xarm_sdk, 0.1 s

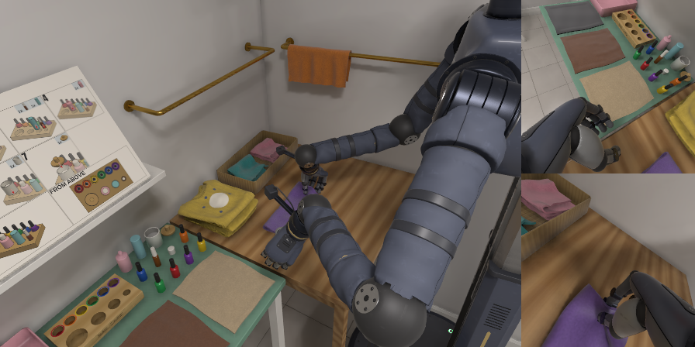R 502 -143 37, 13 11 -99, -8 -99 -12, 0, tips 17 35 124, 21 48 125, 7 48 124, -12 47 121, -28 49 109. L 436 238 152, 41 -59 -70, -28 -81 52, 31, tips 15 -24 124, 21 -69 125, 4 -70 125, -13 -70 121, -28 -72 109. Base. Camera 99 824 858, 43 -70 -58, -88 -47 -8
right.set_servo_cartesian([501.6, -142.9, 36.7, -173.0, -6.8, -5.6])
right.set_gripper_position(0)
right.move_thumb(16.6, 34.6, 123.8)
right.move_index(21.4, 47.7, 124.8)
right.move_middle(7.3, 47.6, 124.4)
right.move_ring(-12.5, 47.2, 121.2)
right.move_little(-28.0, 49.4, 109.2)
left.set_servo_cartesian([435.8, 237.9, 151.7, 143.1, -29.6, 1.1])
left.set_gripper_position(272)
left.move_thumb(15.1, -23.9, 124.2)
left.move_index(20.9, -69.3, 125.1)
left.move_middle(4.0, -69.9, 125.2)
left.move_ring(-12.8, -69.8, 121.3)
left.move_little(-27.8, -71.9, 108.9)
base.move(0.0, 0.0, 0.0)

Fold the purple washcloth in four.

right.set_servo_cartesian([501.9, -142.5, 42.6, -172.2, -7.2, -5.7])
right.move_thumb(20.4, 74.4, 101.5)
right.move_index(17.9, 24.3, 111.2)
right.move_middle(5.0, 37.7, 118.4)
right.move_ring(-12.5, 47.6, 121.2)
right.move_little(-27.9, 49.7, 109.2)
left.set_servo_cartesian([435.5, 237.7, 151.7, 143.1, -29.6, 1.1])
left.set_gripper_position(270)
left.move_thumb(14.8, -23.4, 123.9)
left.move_index(21.4, -69.2, 124.9)
left.move_middle(4.1, -69.7, 125.1)
left.move_ring(-13.1, -70.0, 122.0)
left.move_little(-27.7, -72.0, 108.9)
